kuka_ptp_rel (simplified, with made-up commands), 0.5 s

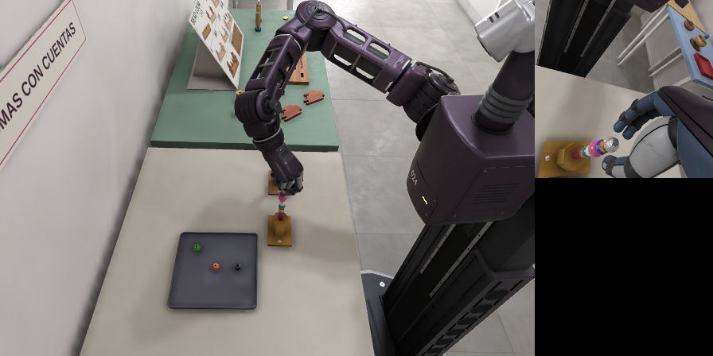R joints 113 38 -115 106 -45 71 94, 397 -82 197, 11 -9 -99, -76 64 -14, 26, tips 13 20 104, 20 59 105, 5 59 105, -8 34 55, -18 33 49. Torso joints 692. Base. Camera 501 466 832, -8 -66 -74, -100 9 3

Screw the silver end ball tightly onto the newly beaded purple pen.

PTP_REL {A1 12.28, A2 -18.66, A3 -17.54, A4 -2.60, A5 4.57, A6 7.54, A7 -55.62}
GRIP(20.3)
SET_thumb({thumb_x 0.1, thumb_y 2.6, thumb_z 0.0})
SET_index({index_x 0.0, index_y -0.9, index_z -0.5})
SET_middle({middle_x 0.0, middle_y -2.4, middle_z -0.1})
